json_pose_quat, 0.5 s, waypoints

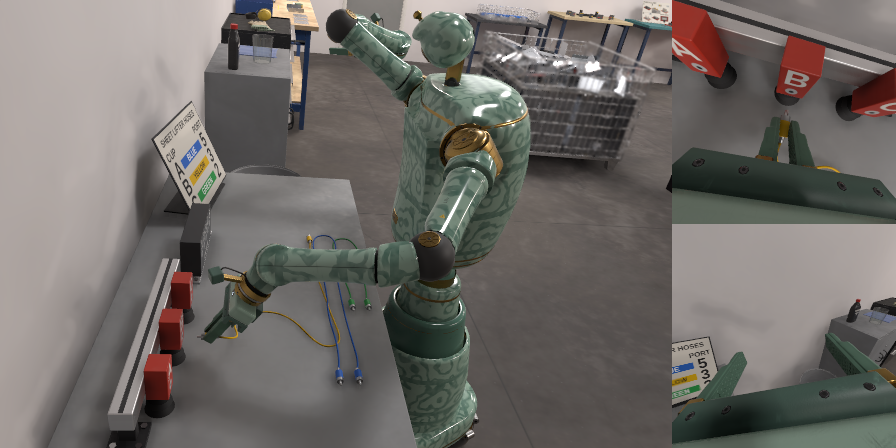R 286 -583 460, 83 -53 -16, -49 -84 25, 110. L 612 458 70, 58 1 -81, 2 -100 0, 14. Base. Camera 514 1323 813, -13 -87 -48, -99 9 10
{"right": {"position": [0.286, -0.583, 0.460], "rotation": [0.259, 0.753, -0.122, 0.593], "gripper": 0.110}, "left": {"position": [0.612, 0.458, 0.070], "rotation": [0.003, -0.952, -0.011, -0.307], "gripper": 0.014}, "base": [0.000, 0.000, 0.000]}

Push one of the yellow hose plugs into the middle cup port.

{"right": {"position": [0.286, -0.584, 0.460]}, "left": {"position": [0.630, 0.457, 0.071], "rotation": [0.000, -0.954, -0.001, -0.300], "gripper": 0.000}}
